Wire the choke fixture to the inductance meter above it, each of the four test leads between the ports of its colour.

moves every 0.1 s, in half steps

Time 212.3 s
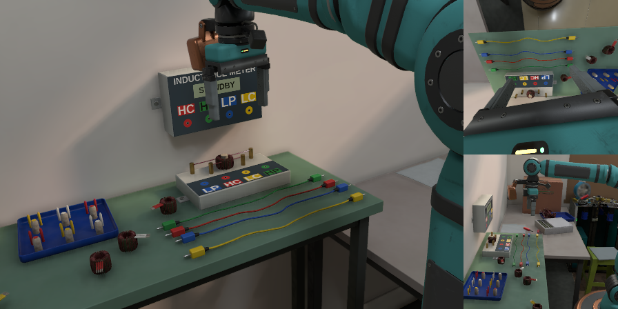C522 R501560455500600500422500437110

R503498500500500500460
R510502502503506503460
R521510509507514505460
R542522519513532510460
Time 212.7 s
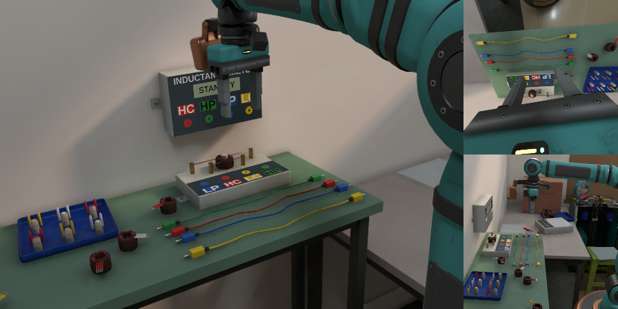C522 R503561456499600502419500441051

R568538531524554513460
R591550543534574516500
R608558550541586515500
R616564554549592511500
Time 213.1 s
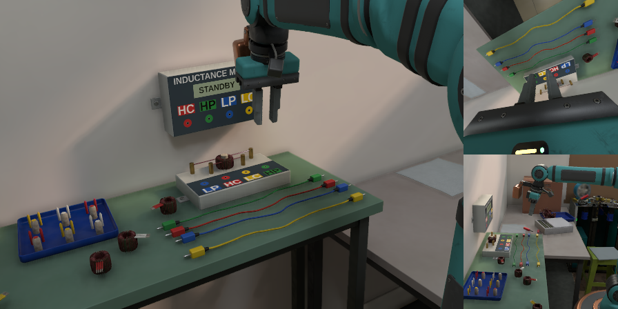C522 R516569462495598521403501476022

R620566556552596506500
R621568557553596497500
R620566556553598492500
R619568557550596484500
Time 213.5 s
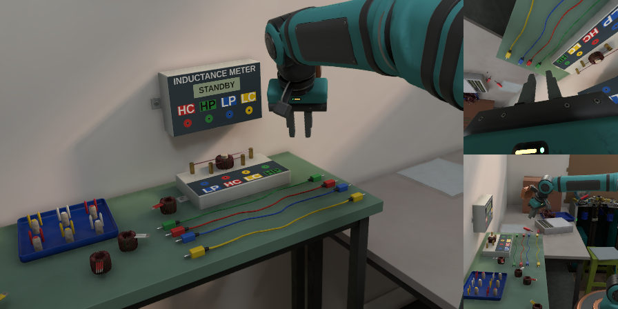C522 R535580471514588544404501529022

R616566557547594479500
R610574556543590474500
R603586557538586471500
R589600556532578470500
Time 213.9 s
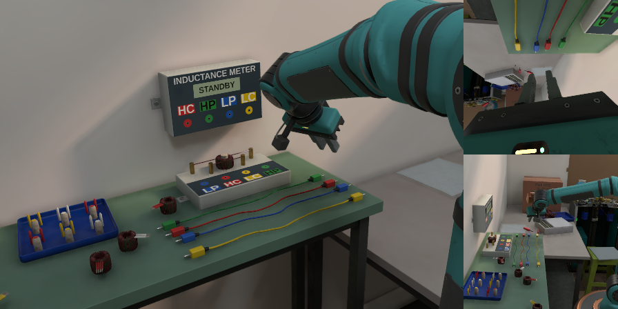C522 R552592480548574547430501571022

R572608552525566471500
R552602543518550477500
R534584531511534483500
R521558519
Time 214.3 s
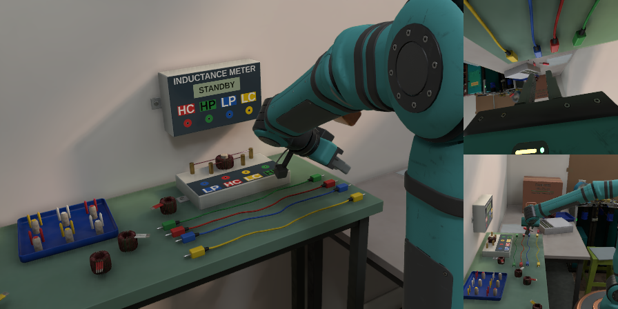C522 R560607486568563537452500588022

hold
hold
R503502500502502499500
hold
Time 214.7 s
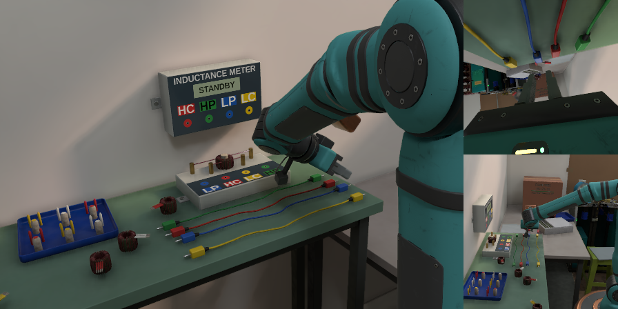C522 R561610487570561537454500589022

hold
hold
R501512502498500501500
R501524502
R501538502
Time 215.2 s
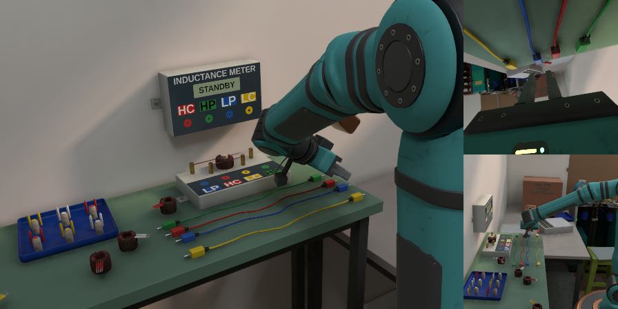C522 R561611487570561536454500589022

R500542500
R500540500
R500534500
R503522500
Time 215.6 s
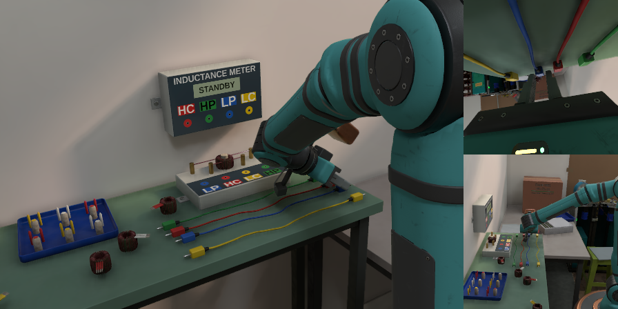C522 R560618487570562536454500589022

hold
hold
hold
R502500499500500500478
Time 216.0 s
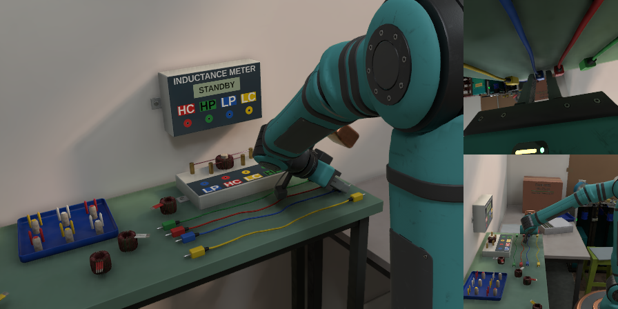C522 R560619487570562536454500589022

hold
hold
hold
hold
R503500500
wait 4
R506500500
hold
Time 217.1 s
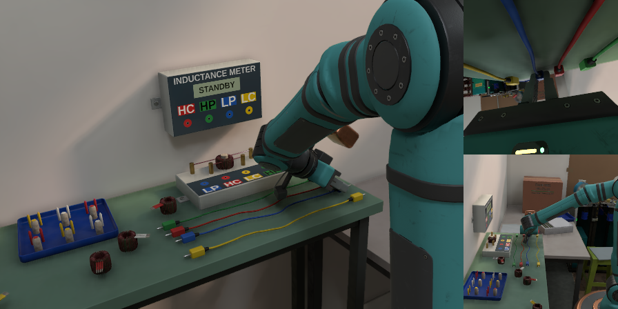C522 R560619487570562536454500589013

hold
hold
R502484499498500504500
R500466497493500511500
R484440493485502529500
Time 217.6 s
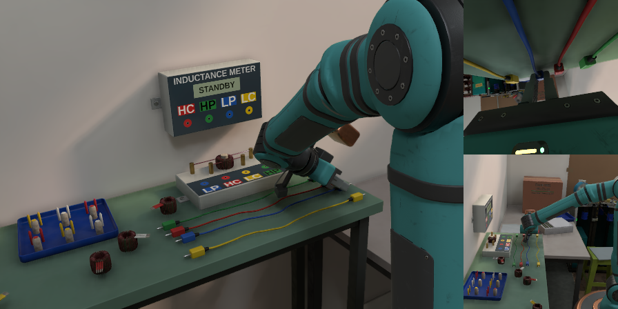C522 R561618487569563535454500589013

R463424490476502546500
R437420485467502567500
R416422484459500582500
R395428484457504591500
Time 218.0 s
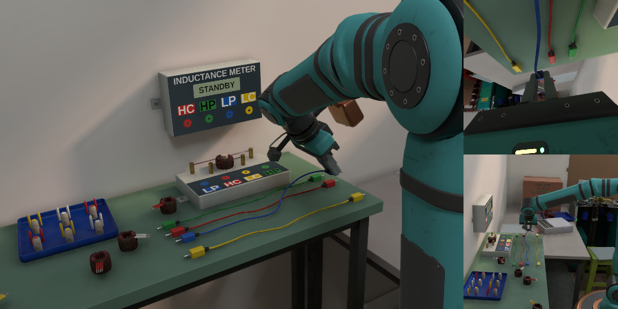C522 R553606485547585523456501590013

R381434485456512597500
R368450486462530595500
R359466488469548591500
R352482489477564585500
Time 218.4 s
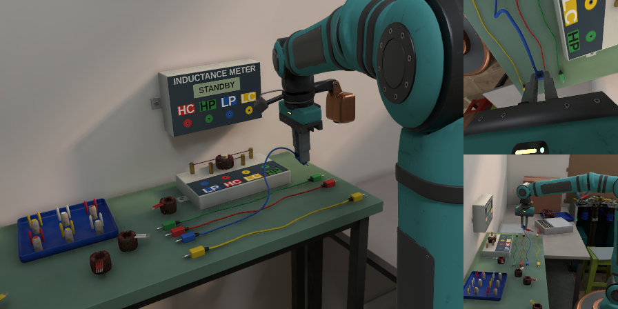C522 R533598483500600501467499595013

R350494490485574578500
R349502491492580575500
R348508497498580569500
R355510507505570559500
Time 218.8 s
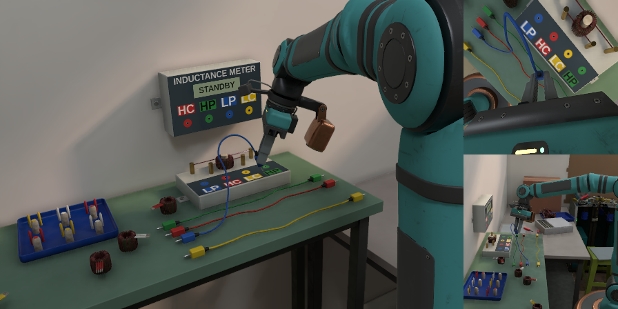C522 R508598482461592504508499600013

R365514517507560546500
R379516524507546533500
R391516526505534525500
R412516522503522516500
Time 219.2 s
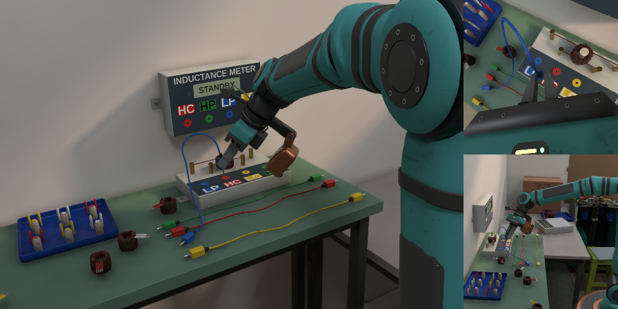C522 R488600485445581521536500593013

R432512518502514509500
R458508512
R480504507
R493502504501500502500
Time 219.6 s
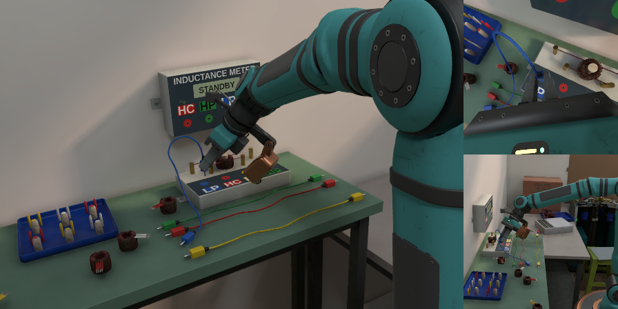C522 R479601488444579525541500591013

hold
hold
hold
R503508497
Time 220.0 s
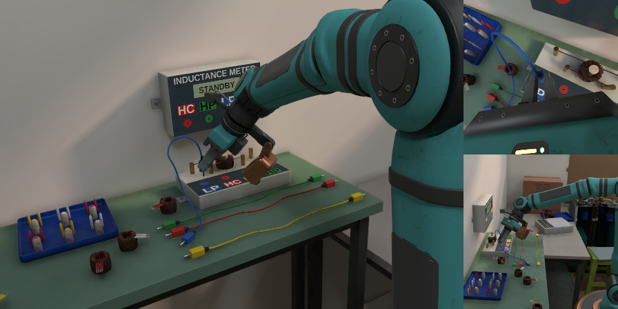C522 R478601488443579525541500591013

R503516497
R503524497
R503526500
R503524500
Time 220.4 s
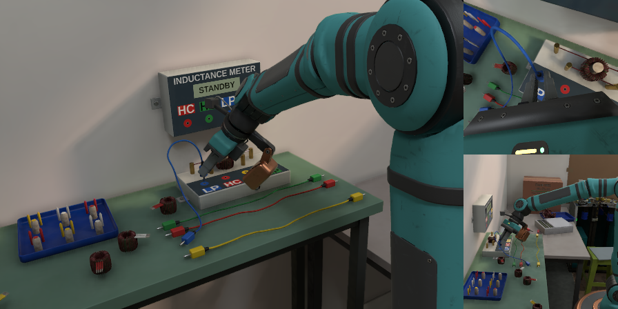C522 R478605488443579525541500591013

R503522500
R502526499499500498500
R503532500499500496500
R503538500498500494500
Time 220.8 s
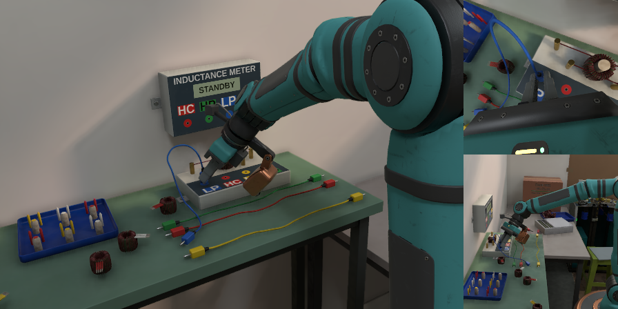C522 R478609488444579525541500591013

R503540500
R503536500496502495500
hold
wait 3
R500526500496500493500
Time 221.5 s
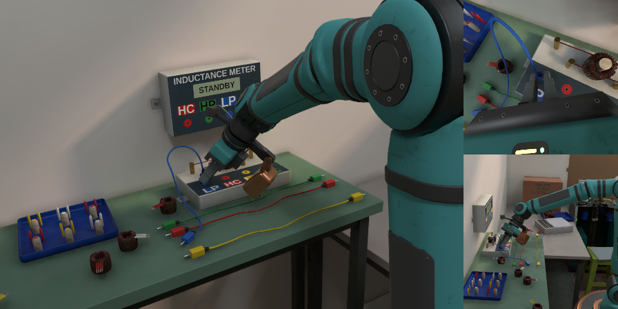C522 R478609488443578526541500591013

R503516500496500495500
R503506500497500497500
R503496500499500498500
hold
R503494500
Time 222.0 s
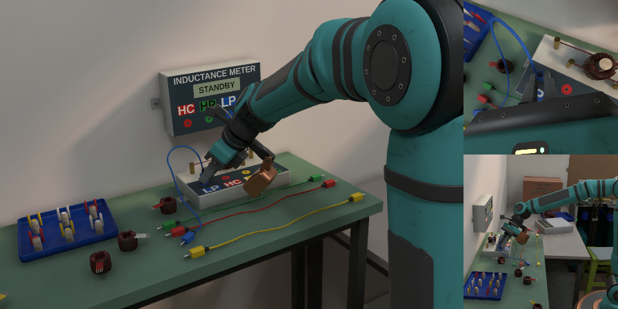C522 R478609488444579525541501591013

hold
hold
R503494500501500502510
R504494499501500502509
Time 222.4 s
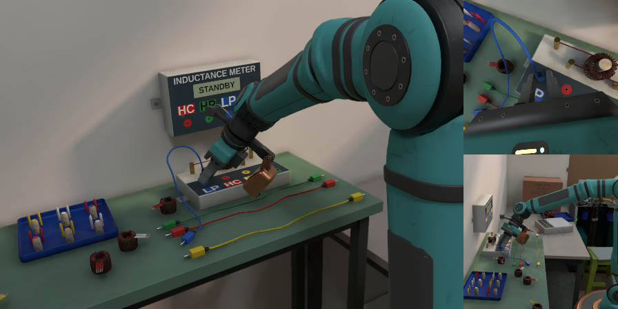C522 R478609488444579525541501591023

R504496499
hold
R509496498
R521488490
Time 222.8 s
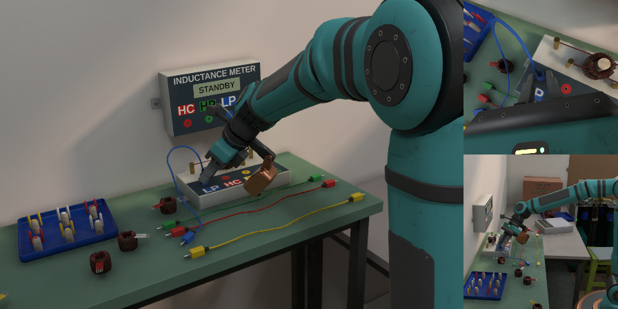C522 R479609488444579525541500591022

R544476484500498497500
R569462476496494493500
R596456477492484478500
R622456486485470458500
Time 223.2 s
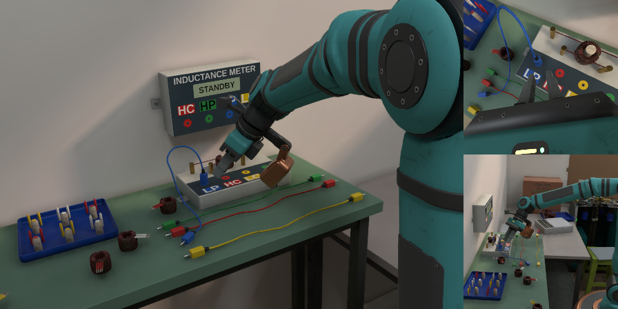C522 R490603484448583521537500593022

R641458496481458437500
R654464506481450422500
R659470512485446411500
R658480516490444407500
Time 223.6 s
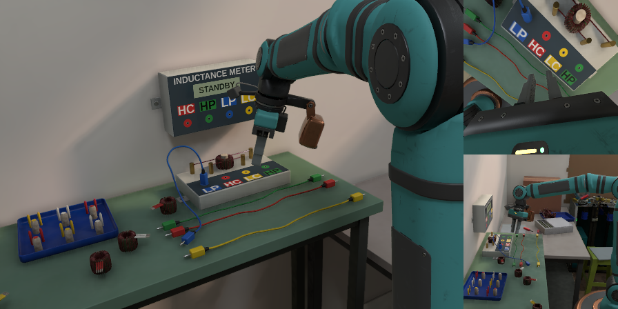C522 R513598485482598503510499599022

R650494520498446405500
R643510524505446404500
R633526527511448404500
R621538529516452408500
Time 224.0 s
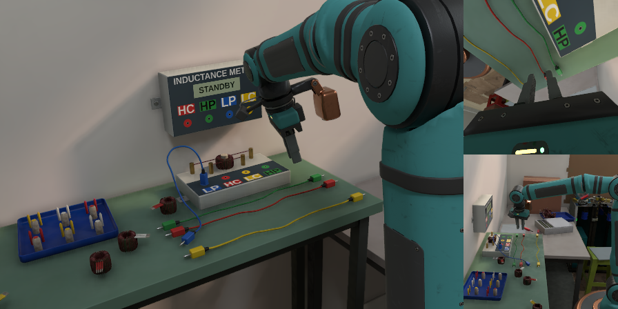C522 R535600488531595507481499598022

R611546532523454413500
R602550531528456419500
R586546527527460430500
R566538520523468447500
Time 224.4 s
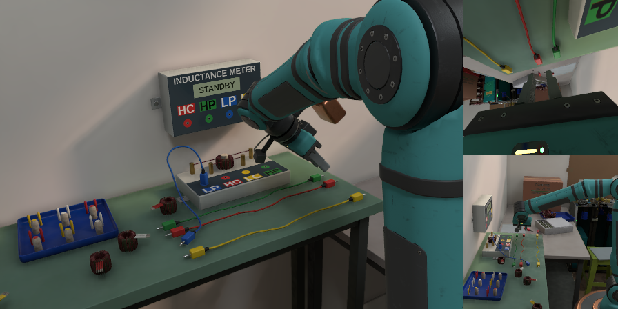C522 R551608493564571529459500591022

R543526514517478465500
hold
hold
hold
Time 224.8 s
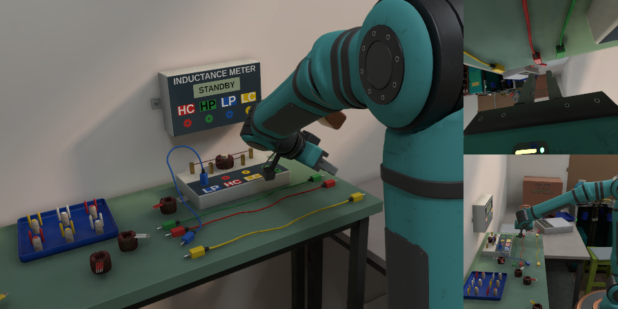C522 R554610494569562537453500588022

hold
hold
R503512500500502500500
R503524500
R503536500499504498500
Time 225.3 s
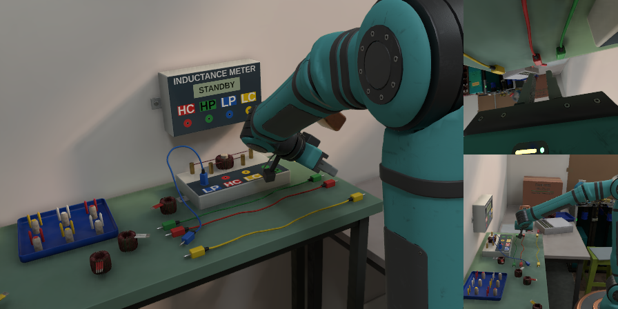C522 R554612494569562537453500588022

R503540500
R503538500
R503532500500502500500
hold
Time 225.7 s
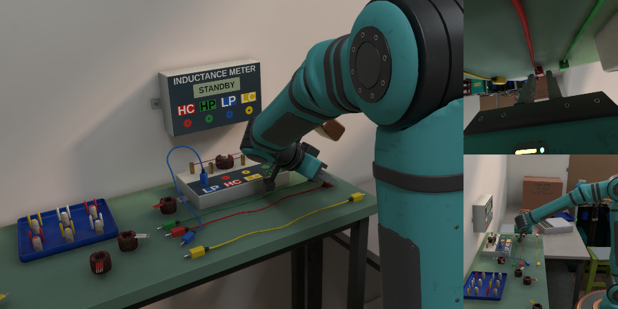C522 R554618494570561536454500589022

hold
R502504499
hold
R503500500500500500478
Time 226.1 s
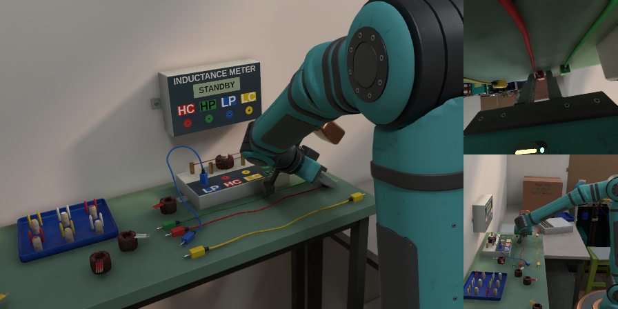C522 R554619494571561536455500589022

R503500500
hold
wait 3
R503484497498500504500
R502466496496500511500
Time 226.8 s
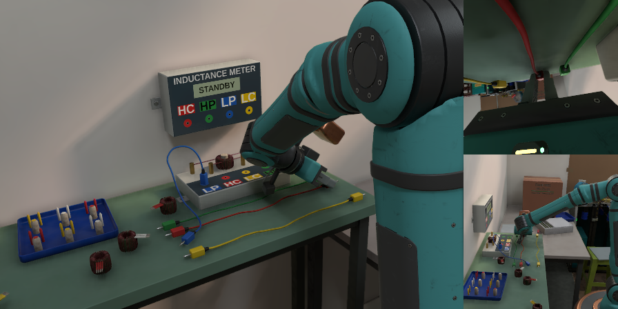C522 R554619494570562535455501589013

R491444492489500527500
R477432491478500545500
R460430489466500565500
R446432488460500580500
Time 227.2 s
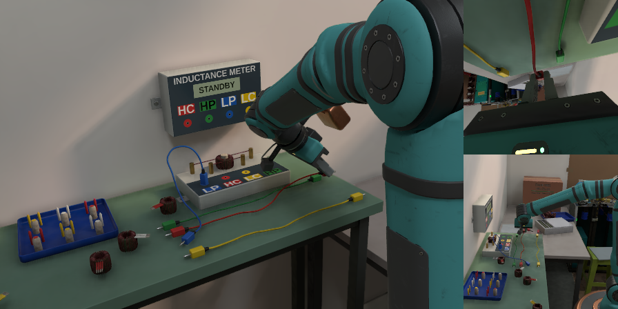C522 R552610492557577528455500589013

R430440488457504591500
R420444489458512596500
R412456488462528595500
R404470489468546590500
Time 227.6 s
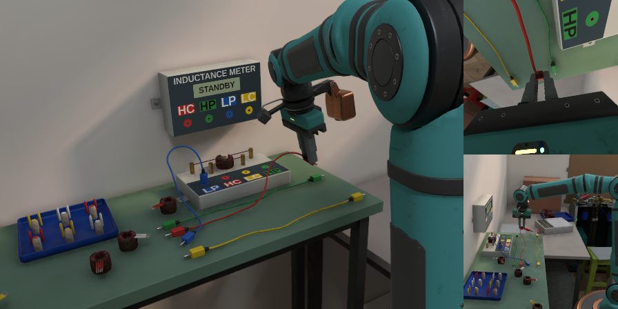C522 R540601491513599506461499592013

R400484487479562583500
R398496487485572578500
R393504488492580575500
R387508493500580571500
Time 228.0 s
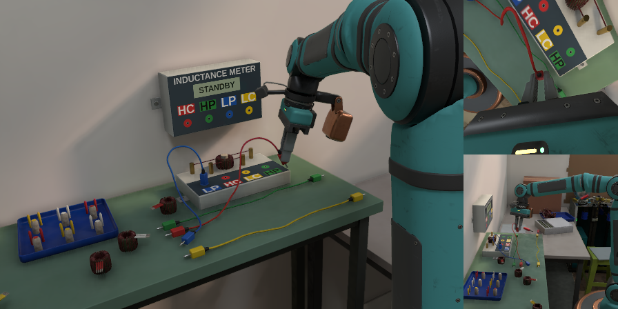C522 R523600489470596501496498600013

R382512505503574560500
R382514515507562549500
R386518523506548535500
R394518526505534525500
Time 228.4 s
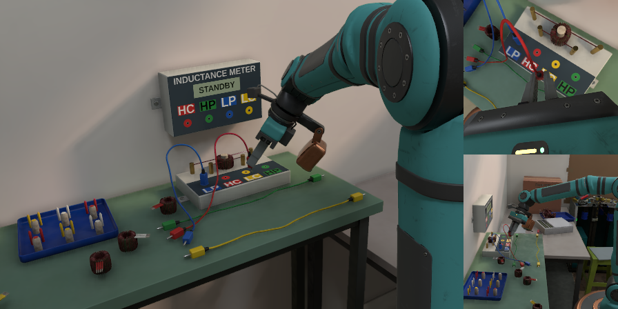C522 R504602491447583518532499595013

R413514524504522515500
R435512519
R459508511
hold
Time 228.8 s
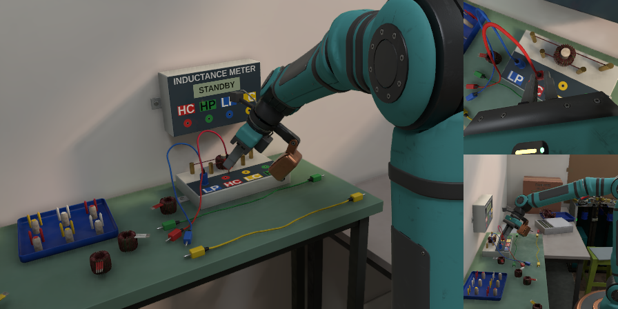C522 R492604494444579525541500591013

hold
R500502500
hold
hold
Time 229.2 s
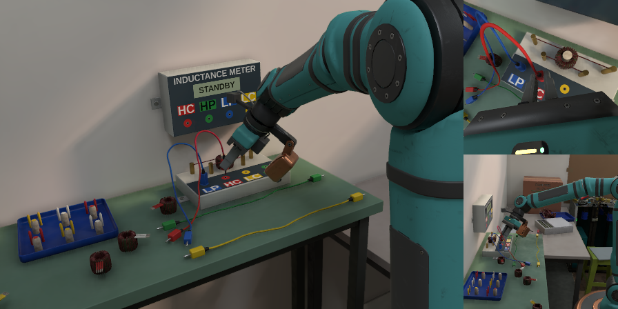C522 R491604494444579525541500591013

R502506499
R502512499500502503500
R503516500
R503518500
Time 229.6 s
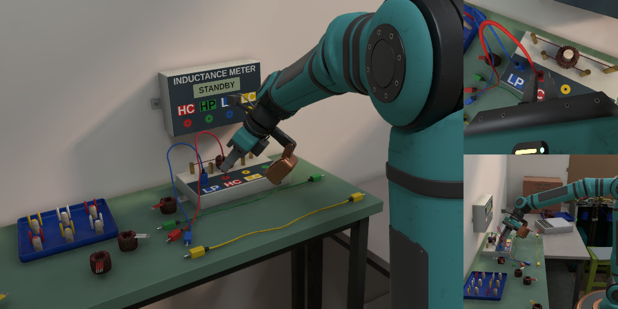C522 R491606494444579525541500591013

R503524500499500498500
R503530500499500496500
R501538502498500494500
R501538502
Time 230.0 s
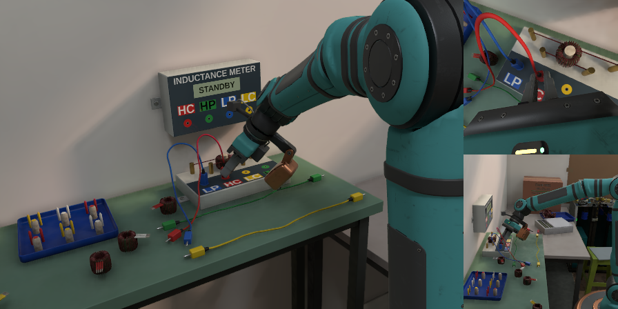C522 R491609494445579525541500591014

R501532502
hold
hold
hold
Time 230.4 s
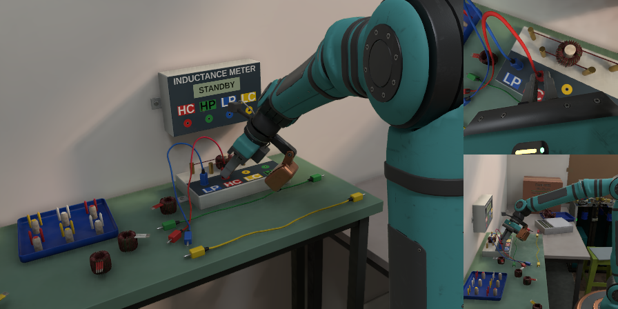C522 R491610494444579525541500591013

R500532500496500493500
hold
R500522500498500494500
R500514500499500496500
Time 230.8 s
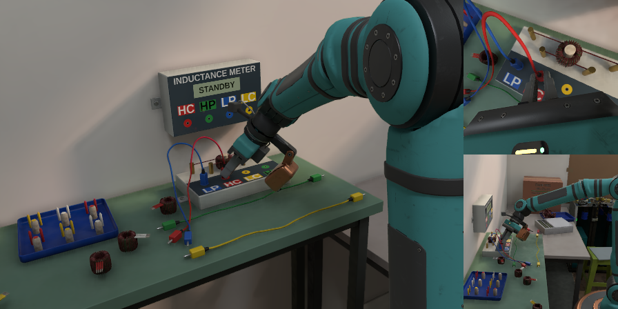C522 R491610494444579525541500591013

R502504499500500497500
R503496500500500500500
hold
R503494500
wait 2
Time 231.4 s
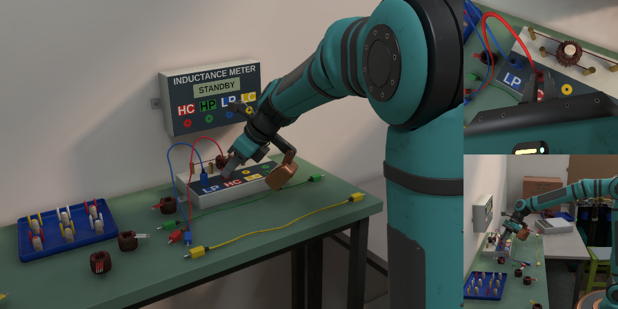C522 R491609494444579525541501591013

R503494500503500500510
R503494500503500500509
hold
R502500499500500500500
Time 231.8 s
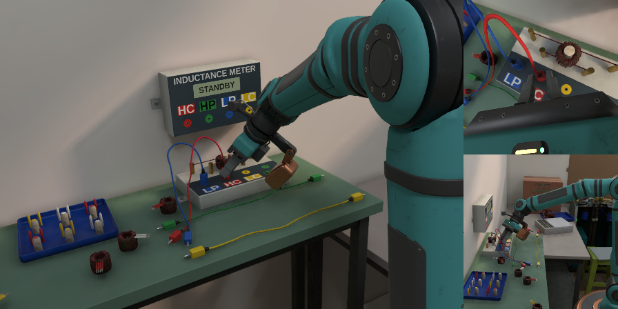C522 R491609494444579526541500591022

R506498498
R516492491
R532480486
R559468477499496496500
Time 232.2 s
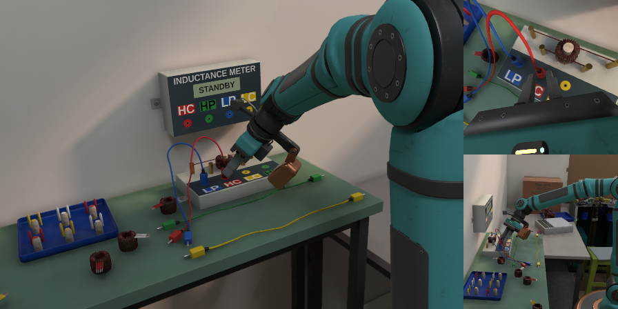C522 R494607493444579525541500591022

R581460469494490487500
R608456461489478468500
R630458459482464447500
R645462459481454427500
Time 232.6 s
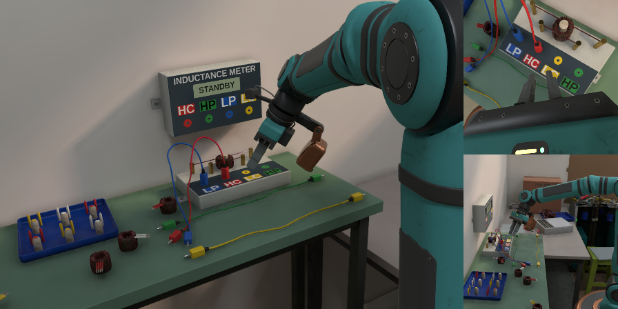C522 R510601487457589514529499596022

R654468459482448416500
R652476461488446408500
R649486463493446404500
R643502465500446403500
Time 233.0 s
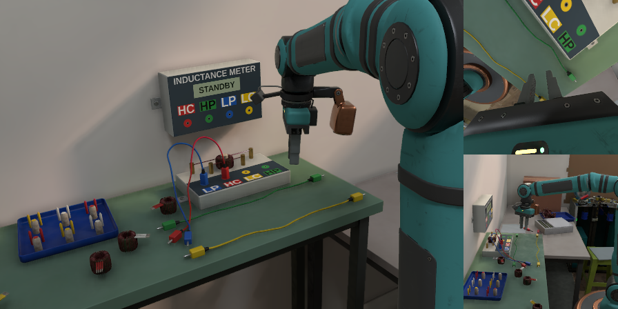C522 R533598481501600502499498600022

R636516472507448403500
R627532477514452407500
R617542480519454411500
R606550484524456414500
